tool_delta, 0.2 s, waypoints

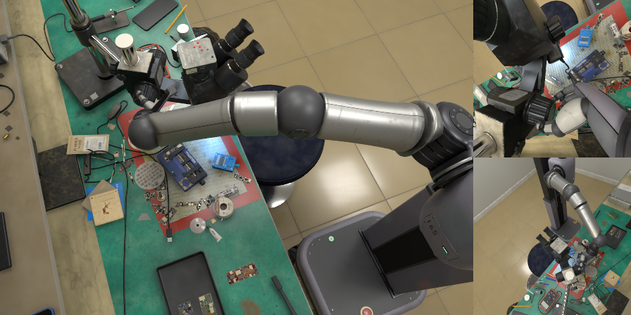R -211 792 485, -47 23 85, 34 94 -6, 27, tips 10 12 104, 11 67 105, 5 37 57, -9 34 51. Camera 1029, 0 92 39, 100 0 0

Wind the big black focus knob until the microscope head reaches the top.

R498501504525522538485t506532492i505471493m500500498r500500499
